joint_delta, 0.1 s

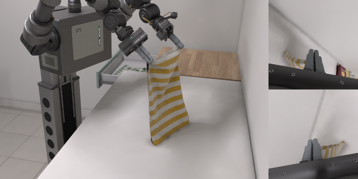R joints 141 13 -121 123 -64 -20 62, 580 -127 1204, 82 0 -58, -41 -70 -58, 3. L joints 138 13 -115 122 -70 -20 62, 582 115 1204, 82 -1 -58, 40 -71 58, 2. Torso joints 733. Base. Camera 1222 -1091 1596, -54 73 -41, 80 60 1

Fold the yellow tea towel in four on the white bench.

R506494510539493533538501 L513495499539508541537498 B500500500
